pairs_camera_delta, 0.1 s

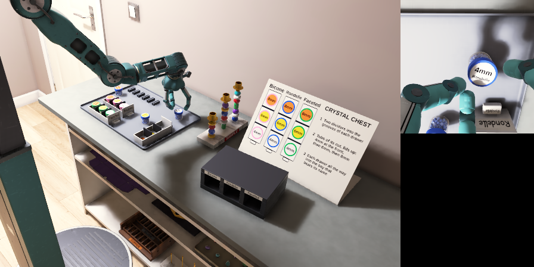R -116 -122 1590, -3 82 57, 30 56 -78, 34, tips 0 -11 153, 47 27 153, -9 5 153. Base. Camera 1728, 3 -82 -57

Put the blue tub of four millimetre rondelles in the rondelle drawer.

position x=-1 y=+3 z=+3 rotation rx=+0.0 ry=+0.1 rz=+0.0 grip=+1 thumb thumb_x=+0 thumb_y=+0 thumb_z=+0 index index_x=+0 index_y=+0 index_z=+0 middle middle_x=+0 middle_y=-1 middle_z=+0 | base forward=+0 left=+0 turn_left=+0.0
